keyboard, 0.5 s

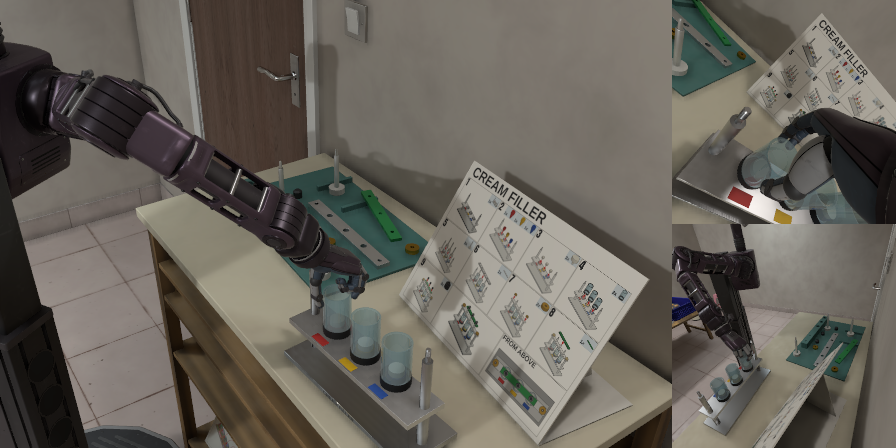R -6 703 932, 0 100 0, 86 0 51, 47, tips 13 9 105, 20 69 105, 5 69 105, -8 34 56, -18 33 50. Base. Camera 862, 0 52 85, 100 1 0

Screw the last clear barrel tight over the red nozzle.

> w1 q10 x20 thumb 1 15 -2 index -1 -8 0 middle 0 -8 -1 ring 0 0 -2 little 0 0 -1
